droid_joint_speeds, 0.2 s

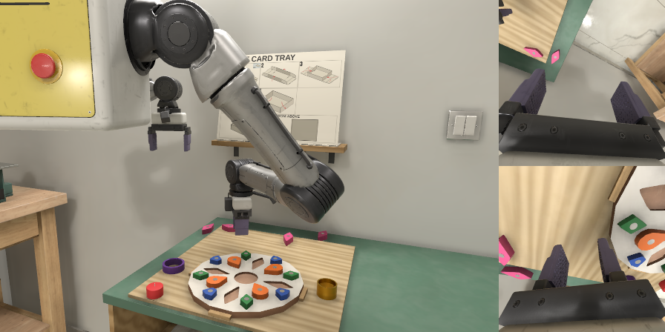R joints 8 41 -31 107 39 -91 -67, 387 -300 932, 0 0 -100, -98 -20 0, 44. L joints 73 7 -82 97 74 -98 88, 442 -76 1166, 0 0 -100, 0 100 0, 94. Torso joints 550. Base. Camera -552 -378 1290, 98 6 -18, 6 -100 1

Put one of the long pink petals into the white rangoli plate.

[0.53, -0.41, -0.07, -0.66, -0.08, -0.10, -0.02, 0.53, 0.00, 0.00, 0.00, 0.00, 0.00, 0.00, 0.00, 0.00, -0.002, 0.000, 0.000, 0.00]
